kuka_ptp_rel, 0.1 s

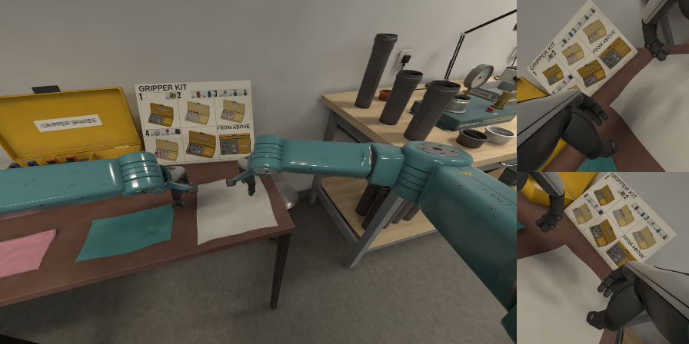R joints 86 30 -86 98 41 -71 69, 594 -97 66, 5 1 -100, 99 9 5, 40, tips 15 19 124, 21 74 126, 4 75 125. L joints 101 29 -107 97 49 -60 79, 597 94 67, 5 -1 -100, -99 11 -5, 39, tips 15 -20 124, 21 -74 125, 4 -74 125. Torso joints 256. Base. Head -14 41. Camera 171 -22 498, 73 -19 -66, -25 -97 0

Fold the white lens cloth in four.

R: GRIP(40.1)
L: GRIP(39.6)
SET_base({forward 0.8, left -16.1, turn_left -0.09})
